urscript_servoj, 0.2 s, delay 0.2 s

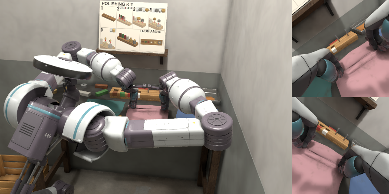R joints -27 110 79 126 80 -62 36, 689 -237 841, 0 0 -100, 91 41 0, 0, tips 23 67 148, 30 83 153, 6 75 153. L joints 150 20 -93 124 76 -106 126, 617 -67 840, 0 0 -100, -91 -42 0, 0, tips 21 -60 150, 30 -72 154, 6 -75 153. Torso joints 166. Base. Camera -586 -866 1582, 78 46 -43, 52 -85 3
servoj([-0.4689, 1.9237, 1.3865, 2.1994, 1.4036, -1.0887, 0.6328]) # right
rq_move(255) # right
set_thumb([0.023, 0.067, 0.148]) # right
set_index([0.030, 0.083, 0.153]) # right
set_middle([0.006, 0.075, 0.153]) # right
servoj([2.6195, 0.3413, -1.6293, 2.1667, 1.3323, -1.8457, 2.1918]) # left
rq_move(255) # left
set_thumb([0.021, -0.060, 0.150]) # left
set_index([0.030, -0.072, 0.154]) # left
set_middle([0.006, -0.075, 0.153]) # left
set_torso([0.166])
set_base([0.000, 0.000, 0.0000])

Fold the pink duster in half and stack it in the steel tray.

servoj([-0.4587, 1.9257, 1.3893, 2.1955, 1.4164, -1.0973, 0.6282]) # right
set_thumb([0.024, 0.074, 0.145]) # right
set_index([0.030, 0.077, 0.152]) # right
set_middle([0.006, 0.071, 0.151]) # right
servoj([2.6239, 0.3450, -1.6215, 2.1644, 1.3361, -1.8455, 2.1772]) # left
set_thumb([0.024, -0.073, 0.145]) # left
set_index([0.030, -0.062, 0.150]) # left
set_middle([0.006, -0.073, 0.152]) # left
